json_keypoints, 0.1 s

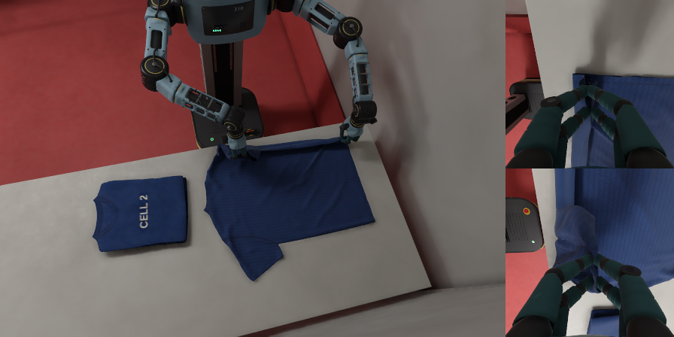R 560 -54 128, 11 5 -99, 99 0 11, 0, tips 18 -2 130, 19 10 133, -19 14 130, -19 -1 130. L 561 421 71, -1 0 -100, 100 1 -1, 0, tips 19 2 131, 19 -7 132, -19 -6 133, -19 9 133. Base. Camera 1115 -187 1362, -36 13 -93, 22 97 5
{"right": {"points": [546.8, -60.3, 247.5, 550.3, -54.0, 127.3, 570.2, -54.0, 129.5], "thumb": [18.2, -1.6, 130.0], "index": [18.6, 9.8, 132.6], "middle": [-18.6, 14.1, 130.1], "ring": [-18.6, -1.4, 130.3]}, "left": {"points": [562.1, 421.4, 191.1, 571.1, 421.4, 71.0, 551.1, 421.3, 71.2], "thumb": [19.1, 1.8, 131.1], "index": [18.6, -7.3, 132.4], "middle": [-18.6, -6.3, 132.8], "ring": [-18.6, 8.8, 132.8]}, "base": [0.0, 0.0, 0.000]}

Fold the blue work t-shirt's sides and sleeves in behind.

{"right": {"points": [582.6, -61.2, 243.7, 587.1, -54.8, 123.5, 606.9, -54.8, 125.9], "thumb": [18.8, 21.8, 114.5], "index": [18.6, -29.2, 104.4], "middle": [-18.6, -19.4, 109.4], "ring": [-18.6, 30.8, 104.5]}, "left": {"points": [580.4, 421.0, 188.3, 589.9, 421.4, 68.2, 569.9, 421.3, 68.3], "thumb": [19.0, -23.5, 114.1], "index": [18.6, 31.1, 103.7], "middle": [-18.6, 32.4, 103.0], "ring": [-18.6, -30.8, 104.0]}, "base": [-0.2, 0.0, 0.000]}
